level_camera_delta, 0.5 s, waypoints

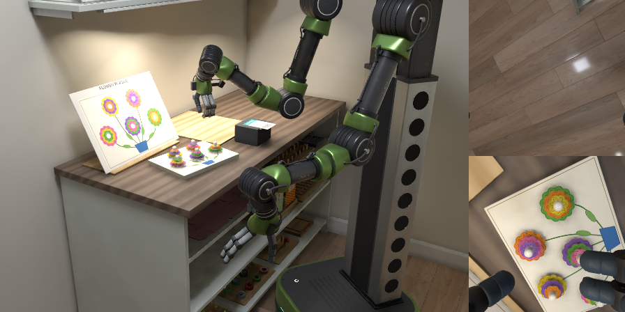R -111 574 1769, 0 100 0, 47 0 -88, 48, tips 0 -33 130, 12 33 131, -12 32 131. L 47 773 1137, -34 94 -1, 86 31 40, 126, tips 0 75 145, 12 -74 147, -12 -74 147. Base. Camera 1538, 0 39 92, 100 -1 0

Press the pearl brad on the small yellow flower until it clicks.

done
